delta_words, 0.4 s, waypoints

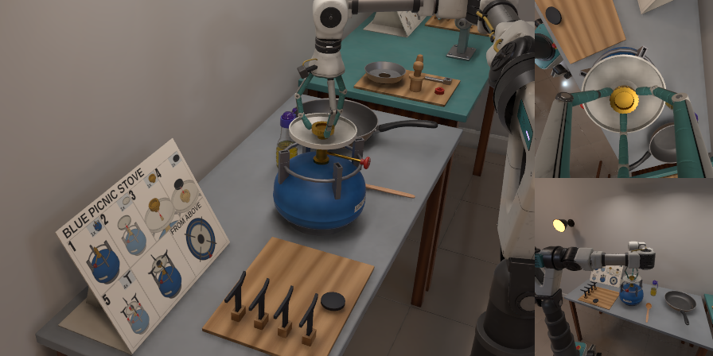R 144 818 1533, 0 100 1, -23 -1 97, 52, tips 0 -31 200, 28 16 200, -30 16 200. Base. Camera 1089, 1 53 85, 100 -1 0

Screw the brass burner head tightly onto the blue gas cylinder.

R right 0 cw 3 close 17t500518494i476486491m526486491 B500500500
